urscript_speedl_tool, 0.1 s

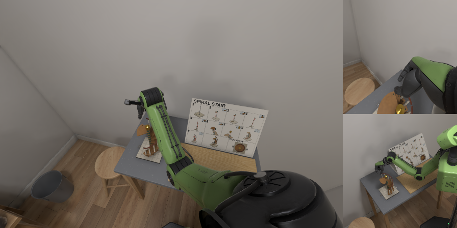R -159 503 484, -28 96 -5, -17 0 99, 7, tips 15 31 124, 16 63 125, 6 43 74, -10 40 66. Base. Head -29 46. Camera 792, 0 72 70, 100 0 0

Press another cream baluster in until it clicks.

speedl(in_tool([-0.014, 0.001, 0.044, 0.00, 0.00, 0.00]), a=5)
rq_move(234)
set_thumb([0.000, 0.000, 0.000])
set_index([0.000, 0.000, 0.000])
set_middle([0.000, 0.000, 0.000])
set_ring([0.000, 0.000, 0.000])
set_base([0.000, 0.000, 0.00])
set_head([0.00, 0.00])
